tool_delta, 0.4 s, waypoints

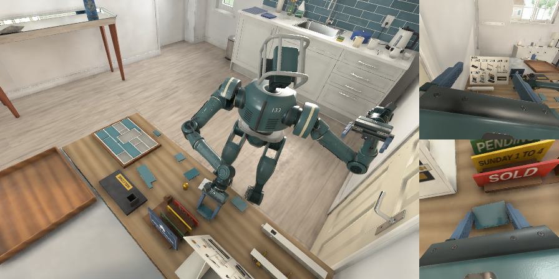R 71 917 467, -36 81 -47, -79 0 61, 72. L 581 481 529, -71 7 -70, -68 18 71, 110. Base. Camera 936, 7 70 71, 100 -9 0

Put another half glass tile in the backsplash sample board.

R533518459500500500491 L500500500 B500500500
